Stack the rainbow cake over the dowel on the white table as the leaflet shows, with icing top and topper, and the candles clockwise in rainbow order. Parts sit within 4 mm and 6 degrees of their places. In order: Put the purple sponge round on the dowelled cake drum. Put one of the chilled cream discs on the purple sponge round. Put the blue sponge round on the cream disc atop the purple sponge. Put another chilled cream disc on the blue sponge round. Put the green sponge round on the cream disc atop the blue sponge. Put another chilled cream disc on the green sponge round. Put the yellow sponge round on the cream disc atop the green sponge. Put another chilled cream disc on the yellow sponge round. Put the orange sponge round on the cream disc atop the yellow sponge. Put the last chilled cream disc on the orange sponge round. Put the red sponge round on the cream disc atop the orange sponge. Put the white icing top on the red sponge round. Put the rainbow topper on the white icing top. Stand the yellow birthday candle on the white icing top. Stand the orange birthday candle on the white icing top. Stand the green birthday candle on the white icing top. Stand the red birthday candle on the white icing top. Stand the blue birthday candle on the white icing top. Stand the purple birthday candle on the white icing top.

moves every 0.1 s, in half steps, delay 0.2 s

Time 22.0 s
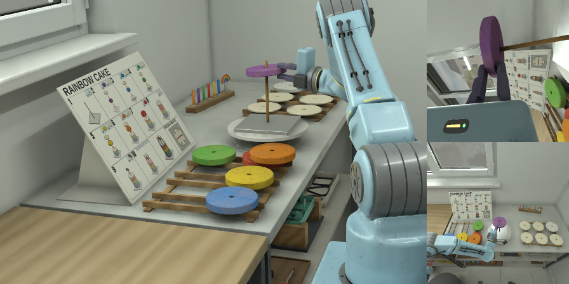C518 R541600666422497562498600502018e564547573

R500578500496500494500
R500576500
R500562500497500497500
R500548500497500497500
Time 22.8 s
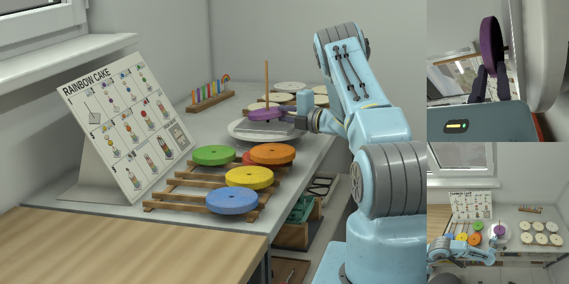C518 R541623667422504562504600498022e563562580

R500502500
hold
hold
hold
R503500497494500494500
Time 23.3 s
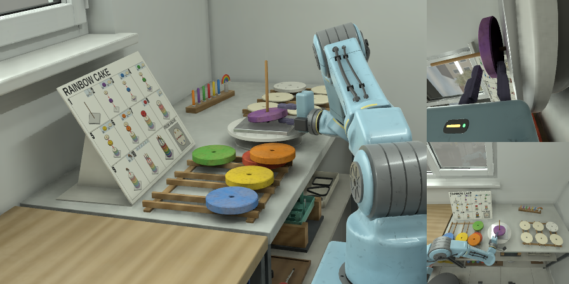C518 R541623667422505562504600498028e563563580

R506502496486500484500
R506502494483500481500
R509504493483500481500
R517504489486500484500
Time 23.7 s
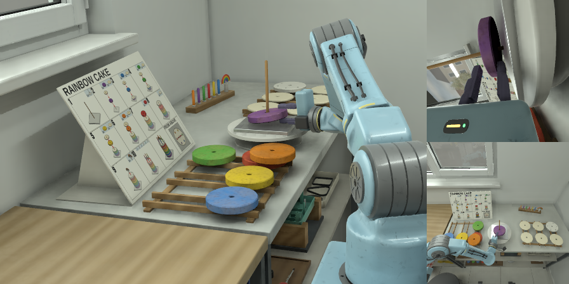C518 R542624666423516561513599490028e560559579

R523504483488500485500
R532496476486500484500
R538484471487500483492
R547486481488496485500
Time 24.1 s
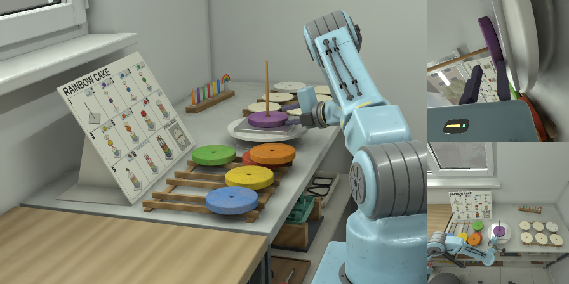C518 R548623661426534559526594479028e558554576

R557496495491492488500
R572510513495490492500
R572522524496490494500
R561532531497488497500
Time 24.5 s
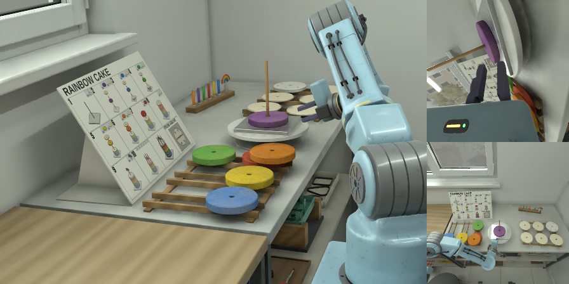C518 R559623660427542553535591476020e564553576

R545536533498488499500
R524534532500490500500
R508524524502492501500
R502512513
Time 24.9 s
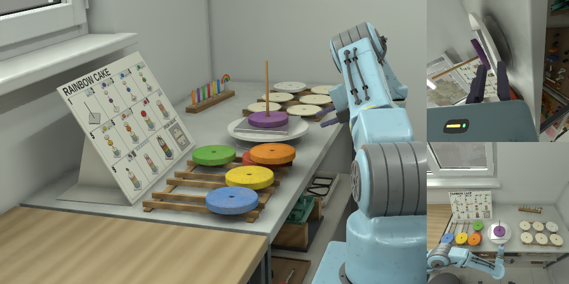C518 R569631668423544545538590477020e575567581

hold
R498500499
hold
hold
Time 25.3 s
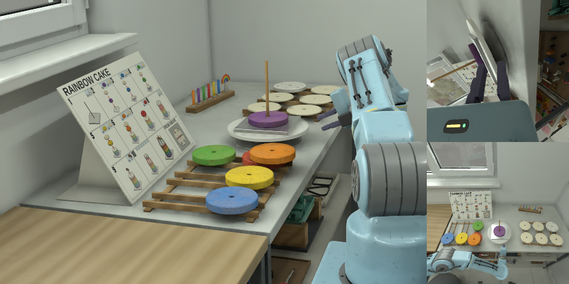C518 R569632669422544545538590478020e576570582

B500494500
B500485500
B500474500
B500464500
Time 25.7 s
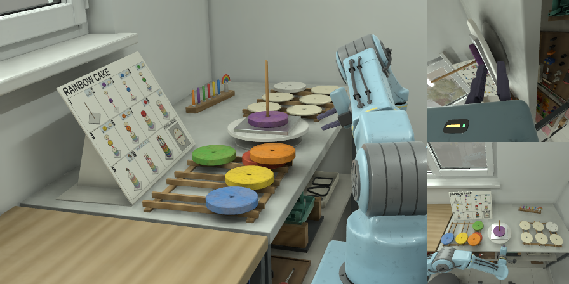C518 R571632673422544545538590478020e577570585

B500454501
B500447501
B500442500
B500439500
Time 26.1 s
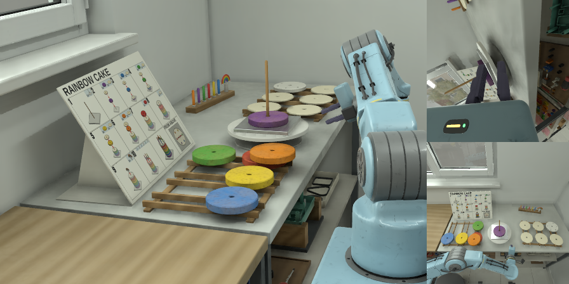C518 R578632692422544545538590478020e584570603

B500437501
B500438501
B499439500
B499442500
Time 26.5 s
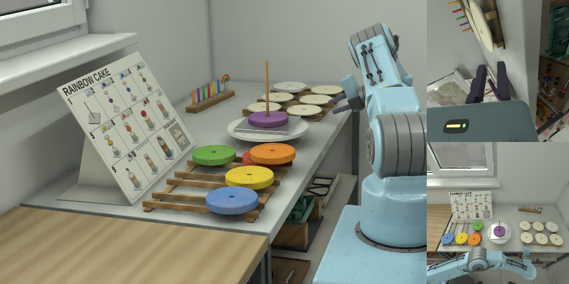C518 R586632715422544544538590478020e593570628

B500447501
B500454501
B500464500
B500472500
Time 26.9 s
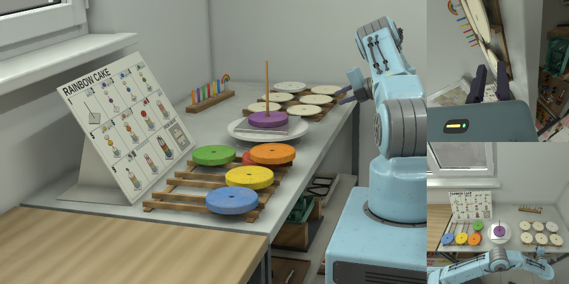C518 R595632739422544544538590478020e602570650

B500482500
hold
hold
hold
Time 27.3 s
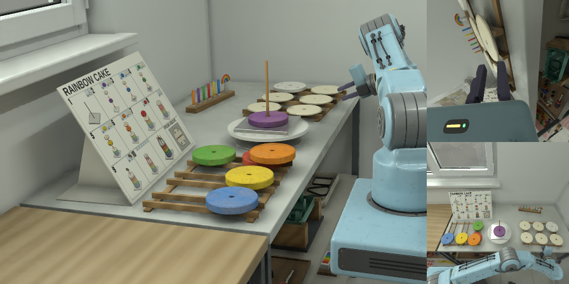C518 R597632745422544544538590478020e605570658

hold
hold
hold
R493508512
R486514527
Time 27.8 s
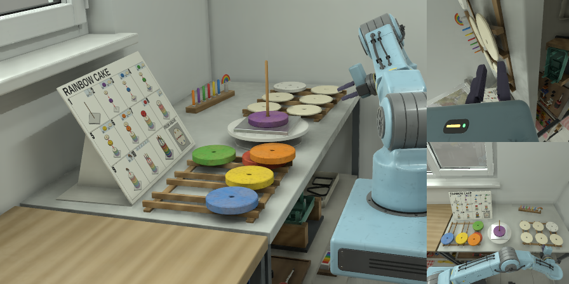C518 R597632745422544544538590478020e604570658

R477518528
R472516519
R469510516
R471504515
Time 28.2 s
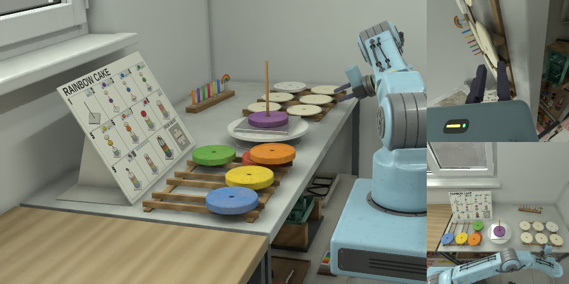C518 R592635750422544544538590478020e603577660

R473500516
R470500517
R473500516
R478500513
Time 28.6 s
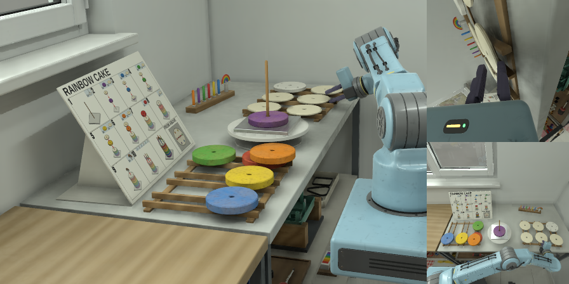C518 R586636753422544544538590478020e601580661

R491508507
R497514501
R492514505
R481510510
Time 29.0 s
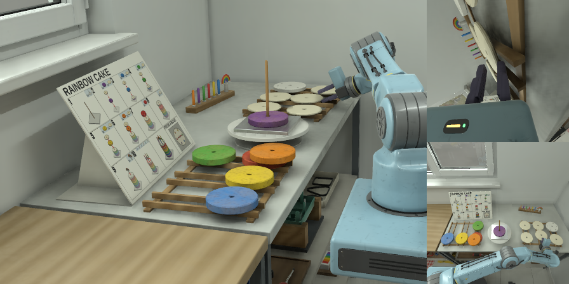C518 R583637755422544544538590478020e600583661

R484506509
R492502505502500501500
R495494502507502509500
R497488501510502519500
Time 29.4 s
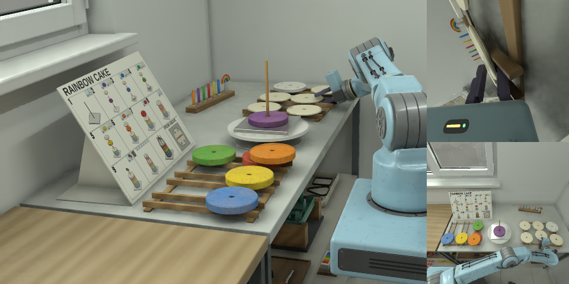C518 R580639757422544544538590479020e599586661

R499484502513500522500
R499486502515498523500
R497486501515498523500
R500486500512500519500
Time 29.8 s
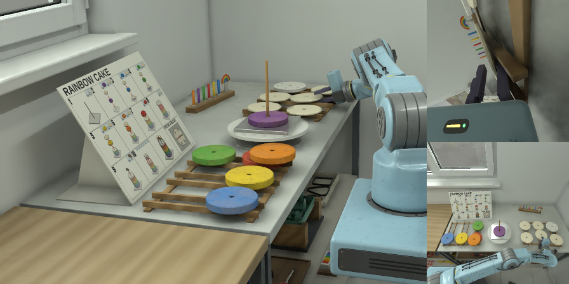C518 R579636757416527548524596488020e602588661

R500492500509500512500
hold
hold
R500500500500500500492
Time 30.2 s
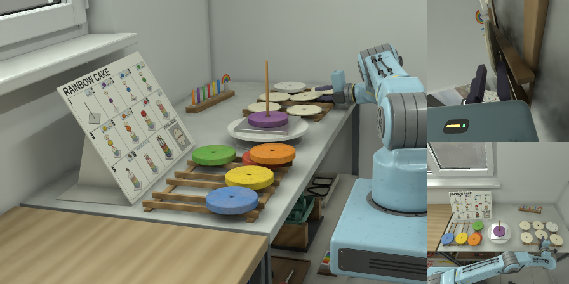C518 R579634757414516549515599495020e605590661

R500500500
hold
hold
hold
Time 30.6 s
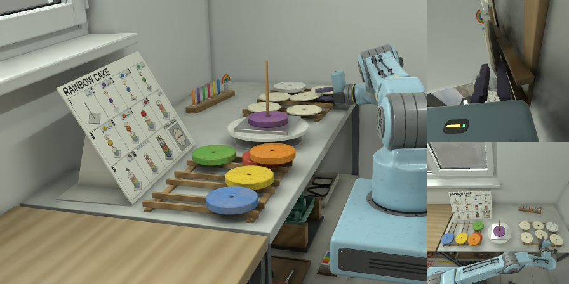C518 R579634757414516549515599495012e605590661

hold
R500498500500500500496
hold
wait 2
R500498500
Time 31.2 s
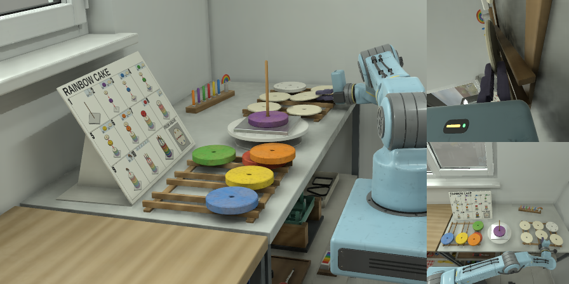C518 R579634757414516549515599495007e605590661

R500496500
R501488498499500502500
R503478497501500504500
R505466498503500510500
R505454498505500515500
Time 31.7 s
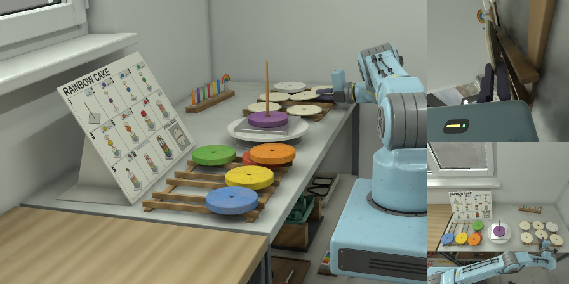C518 R579632757414515549514599494007e605588661

R500444489505500515500
R489436472504496512500
R477434451503494510500
R469436433500494506500
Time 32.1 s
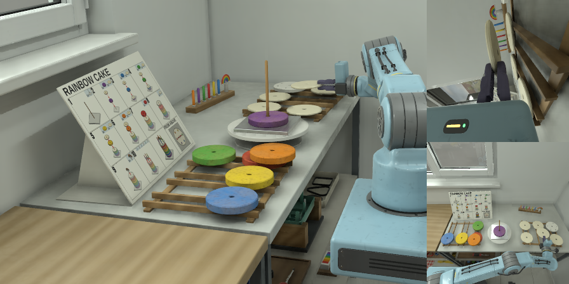C518 R580621755413505549504600498007e606578660

R463440421499492504500
R461446414497490501500
R462450412498492499500
R462452412498492499500
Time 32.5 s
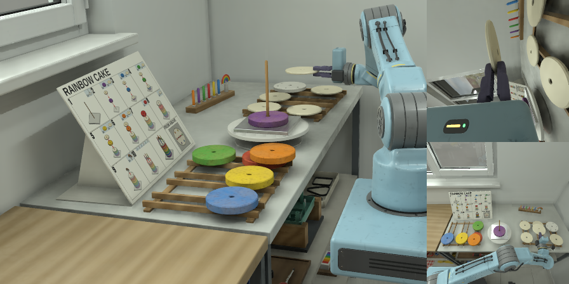C518 R573608740411501545500600498007e602555653

R459452408498492499500
R460456411498492499500e471426451
R458454410500490500500
R460456411500490500500
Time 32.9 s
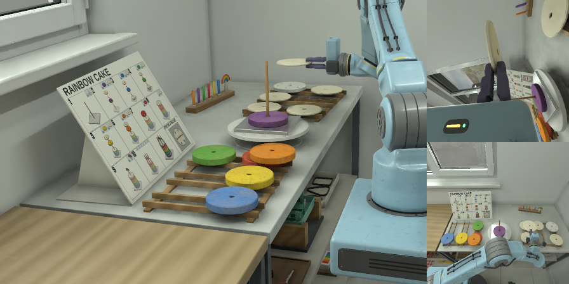C518 R564596718408502540500600497007e597536642

R461458409500492500500
R459458408500492500500
R459458407500490500500
R462462405501490498500
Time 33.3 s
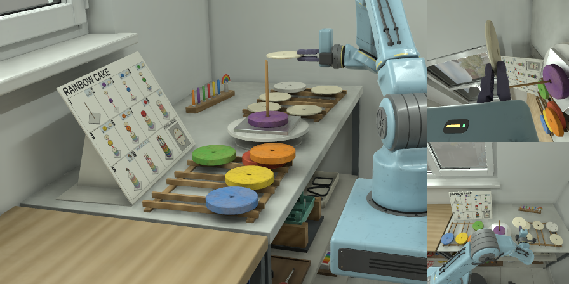C518 R555586698406501535500600497007e592522629

R463472410501490498500
R466482417501490496500
R470494430502492494500
R477504447502494494500
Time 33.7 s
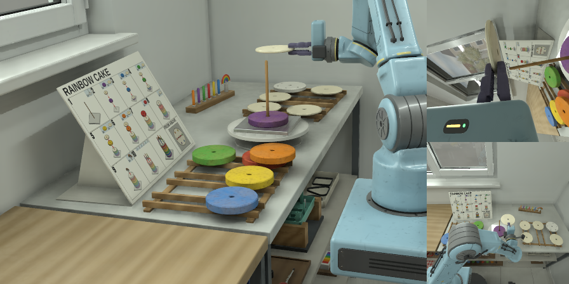C518 R547579678404502528502600498007e589512616

R484506467501494496500
hold
hold
hold
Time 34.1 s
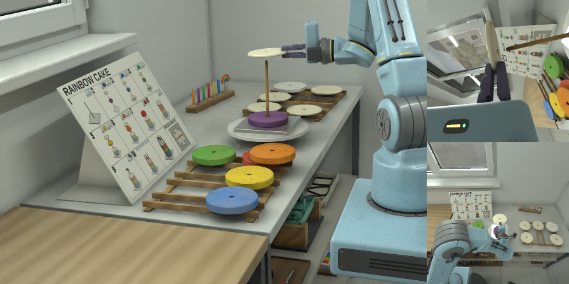C518 R543580671403505525505600499007e588510612

R497510501
R494518504
R494524504
R499526502
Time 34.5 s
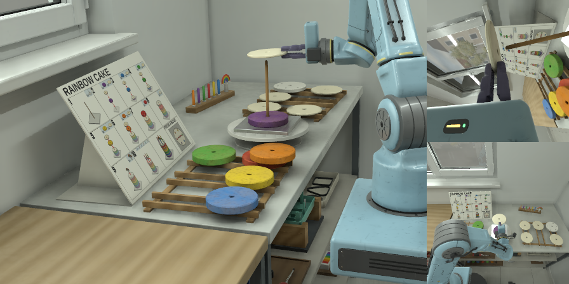C518 R543582671403505525505600499007e587511614

R502540501499500497500
R500556500499502496500
R500578500499502496500
R500588500498500495500
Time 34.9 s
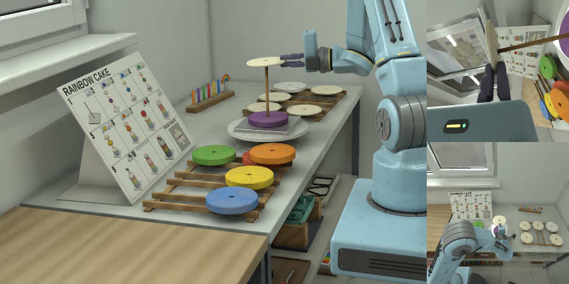C518 R542589671403506525506600499007e586515621

R500592500498500495500e480558561
R500586500498500493500
R500570500
R500556500499500497500
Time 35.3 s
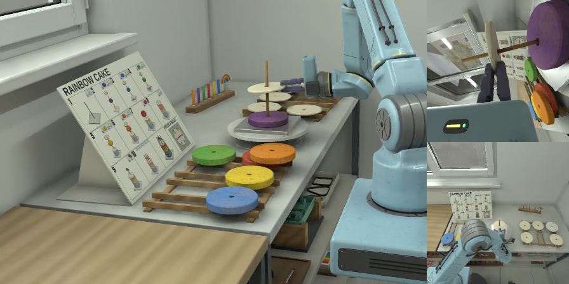C518 R542608671404511525510599497007e583527633

R500540500499500497500
R500524500499500497511
R500510500
hold
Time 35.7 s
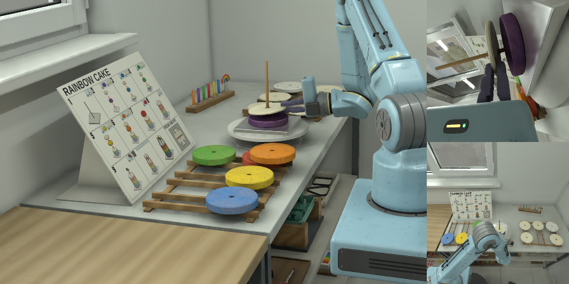C518 R542619671404513525513599497007e581534639

hold
hold
hold
R508500496500500494500
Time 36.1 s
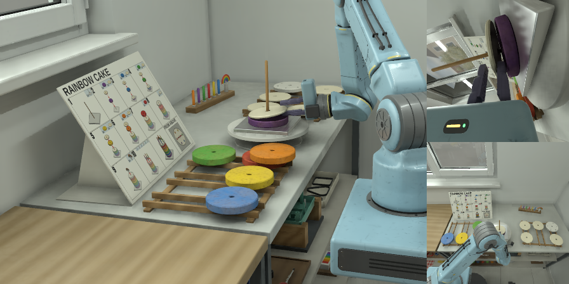C518 R542620671404514525513599496018e581534639

R517500495498500489500
R526498492495500485500
R535498491493500483500
R542490490495500479500
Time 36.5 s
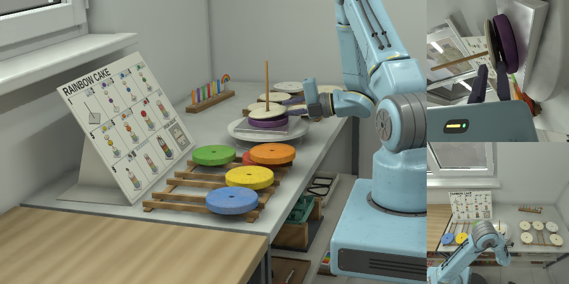C518 R547620670406523525522597494018e581532637

R543482488496500477512
R530478481491502478500
R513478477488506481500
R495476473486508480500
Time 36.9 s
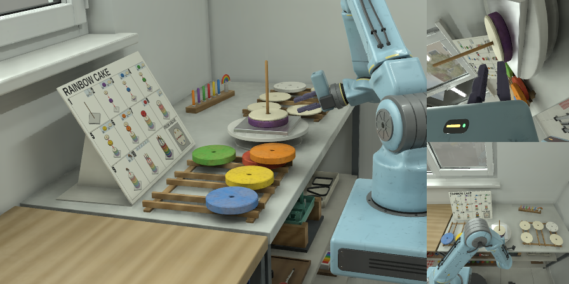C518 R554616667411539524537592488018e580523629

R484476469483510481500
R474476465481512482500
R469478463483514483500
R462480458483516483500
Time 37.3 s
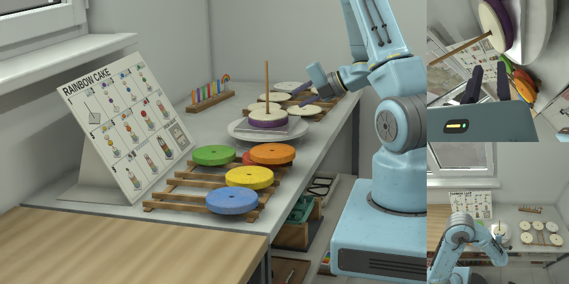C518 R551611661418552525546585475030e575513614

R457482455483516483500
R455484454483516483500
R450484450485518484500
R451486448487518483500
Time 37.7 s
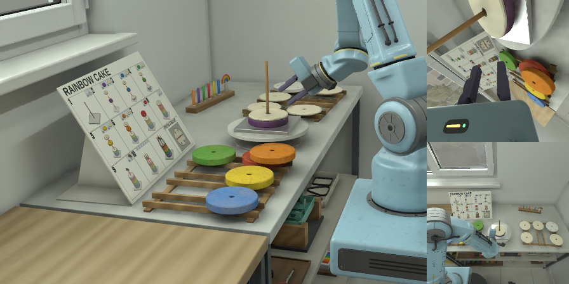C518 R540607650430566527552573456030e573504596

R451488446487520483500
R450490444489520483500
R450492439491520484500
R455494437493520485500
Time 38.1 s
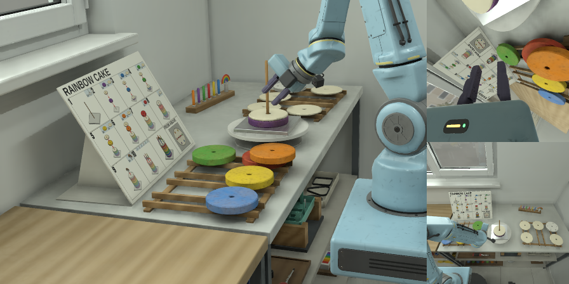C518 R529605637443577530552562442030e576499580

R457496431493520483500
R462498429495520483500
R465500428497520484500
R467502422500520483500
